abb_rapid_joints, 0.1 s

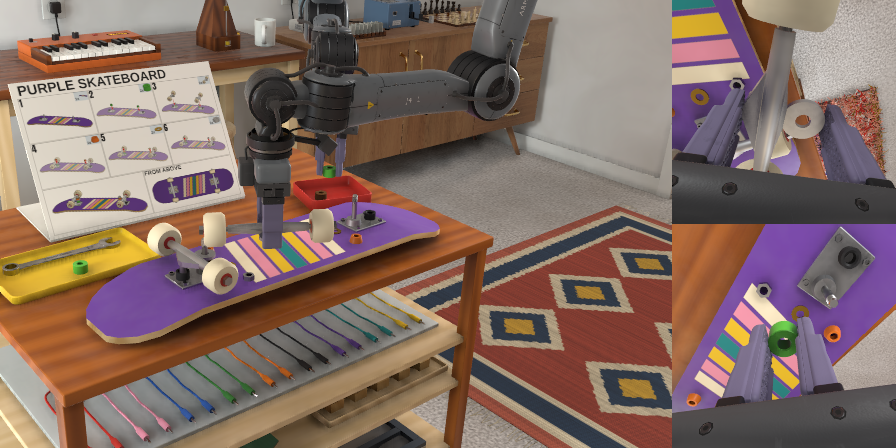R joints -12 16 -51 116 -3 -96 9, 205 -26 896, 0 -1 -100, -73 69 -1, 24. L joints 6 -3 -11 90 -18 -96 -1, 454 130 892, 0 0 -100, 49 87 0, 64. Torso joints 663. Base. Camera 1129 1054 1411, -60 -69 -40, -76 64 4
T_ROB_R: MoveAbsJ [-12.4,15.8,-50.9,116.2,-2.7,-96.4,8.8], vmax, fine, tool0;
T_ROB_R: g_MoveTo 23.7;
T_ROB_L: MoveAbsJ [6.1,-3.0,-11.0,89.6,-17.5,-96.4,-0.5], vmax, fine, tool0;
T_ROB_L: g_MoveTo 63.8;
Set_torso [662.9];
Set_base [0.0,0.0,0.0];

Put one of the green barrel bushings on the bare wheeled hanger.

T_ROB_R: MoveAbsJ [-10.1,16.5,-58.4,115.8,-2.3,-96.7,15.5], vmax, fine, tool0;
T_ROB_R: g_MoveTo 0.0;
T_ROB_L: MoveAbsJ [6.2,-3.1,-10.8,89.7,-17.5,-96.6,-0.7], vmax, fine, tool0;
T_ROB_L: g_MoveTo 53.8;
